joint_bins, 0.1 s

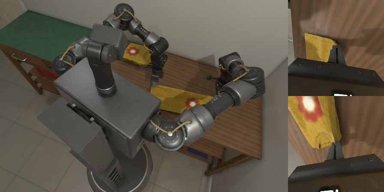R joints 104 26 -132 73 -69 27 -157, 578 -349 55, -17 -7 -98, 91 37 -18, 4. L joints 101 3 -112 101 -62 16 120, 432 11 55, -17 -7 -98, 91 36 -18, 4. Torso joints 698. Base. Camera -163 -285 942, 46 28 -84, 58 -81 4

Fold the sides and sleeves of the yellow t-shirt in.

124 122 125 118 127 134 124 1 126 129 126 123 129 131 122 4 128 128 128 128
